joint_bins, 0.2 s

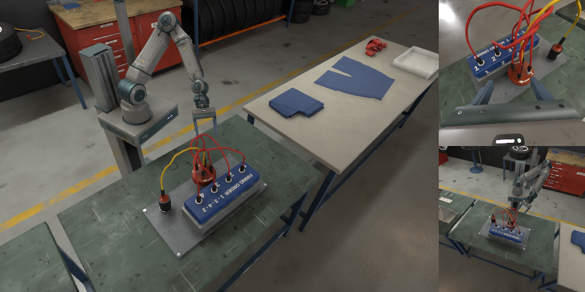R joints -86 45 -76 133 7 12 63, 496 44 268, 52 -50 -70, -70 -71 -2, 80. Torso joints 569. Base. Camera 1021 -712 1117, -36 60 -71, 84 54 4

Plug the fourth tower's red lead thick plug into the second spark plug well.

109 125 114 136 127 134 129 186 128 128 128 128
